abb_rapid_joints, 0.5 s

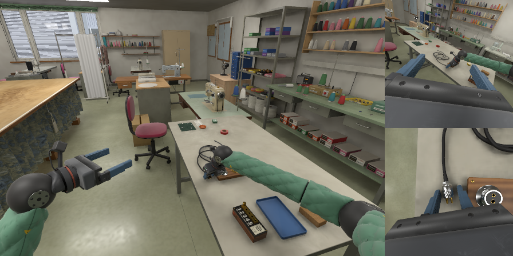R joints 57 39 -63 85 -124 65 19, 957 -226 16, 44 18 -88, 38 -92 0, 39. L joints 19 23 -5 136 -125 60 -5, 682 145 344, 70 -71 -7, -71 -70 3, 110. Torso joints 679. Camera 154 -15 672, 90 -14 -42, -15 -99 0
T_ROB_R: MoveAbsJ [57.4,38.9,-63.4,84.9,-124.3,64.7,19.0], vmax, fine, tool0;
T_ROB_R: g_MoveTo 39.4;
T_ROB_L: MoveAbsJ [18.5,22.9,-4.7,135.6,-124.9,59.8,-5.0], vmax, fine, tool0;
T_ROB_L: g_MoveTo 110.0;
Set_torso [679.2];

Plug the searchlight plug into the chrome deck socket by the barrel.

T_ROB_R: MoveAbsJ [65.3,30.8,-67.5,70.5,-113.6,87.2,13.8], vmax, fine, tool0;
